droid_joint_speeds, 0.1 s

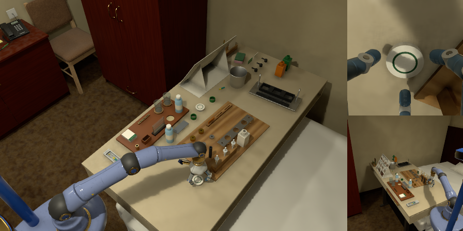R joints 21 68 -10 42 10 71 -25, 642 -268 912, 0 1 -100, 100 -6 0, 73, tips 0 -45 147, 38 22 147, -39 22 146. Torso joints 579. Base. Camera -23 -780 2332, 48 47 -74, 66 -75 -5

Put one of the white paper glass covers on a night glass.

[0.00, 0.09, 0.01, 0.04, 0.00, -0.14, -0.01, 0.48, 0.000, 0.000, 0.000, 0.000, 0.000, 0.000, 0.000, 0.000, 0.000, 0.000, 0.000, 0.000, 0.00]
